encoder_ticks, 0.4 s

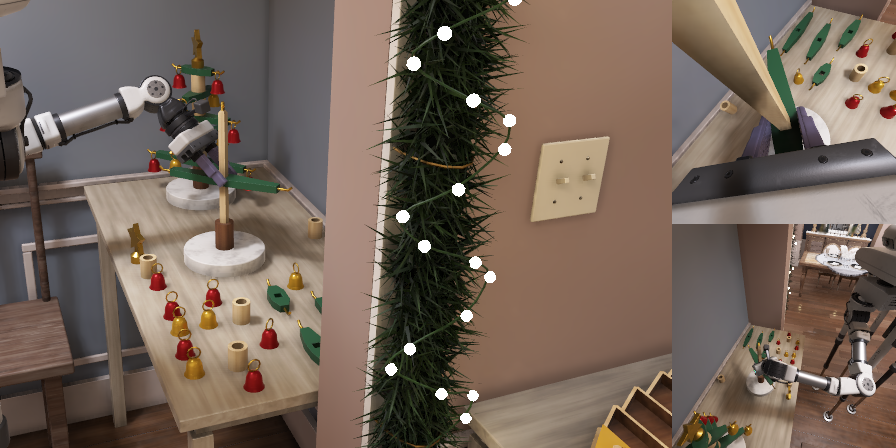R joints -72 69 78 97 75 73 51, 773 69 194, 26 -68 -69, -94 -35 -1, 35. Torso joints 678. Base. Camera -274 -1118 800, 70 59 -41, 66 -75 4
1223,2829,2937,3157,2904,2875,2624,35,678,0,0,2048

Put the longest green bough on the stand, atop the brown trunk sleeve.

1215,2768,2998,3123,2954,2837,2683,0,678,0,0,2048
